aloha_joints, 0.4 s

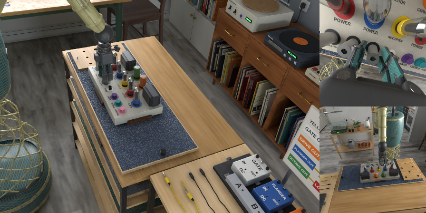R joints 153 -3 -1 121 6 -31 -9, 628 -216 110, 1 0 -100, 6 -100 0, 41. Torso joints 597. Base. Camera 305 -1494 1096, 33 67 -67, 92 -38 8
[2.667, -0.055, -0.022, 2.111, 0.108, -0.546, -0.150, 0.37, 0.597, 0.000, 0.000, 0.000]

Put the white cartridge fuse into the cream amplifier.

[2.778, -0.076, -0.006, 2.089, 0.112, -0.678, -0.127, 0.20, 0.597, 0.000, 0.000, 0.000]
